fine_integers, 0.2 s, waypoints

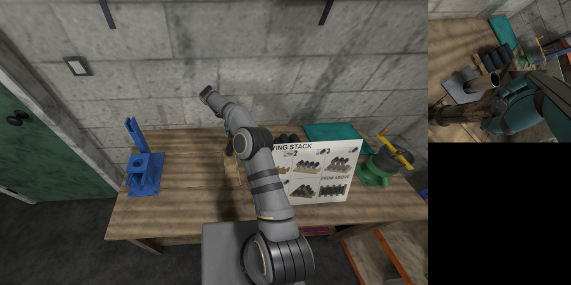R 559 41 185, -24 0 -97, 2 -100 -1, 26, tips 13 18 106, 19 59 108, 4 54 107. Base. Head -3 50. Camera 17 155 761, 64 -3 -77, -5 -100 0
55894,4120,18534,-31130,-308,3831,2569,1330,1832,10620,1920,5887,10787,377,5435,10662,0,0,0,-509,8717

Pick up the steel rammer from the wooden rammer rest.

56019,4086,18498,-31141,-316,3820,1107,1324,2132,10620,1918,5687,10787,375,5336,10662,0,22,0,-497,8712
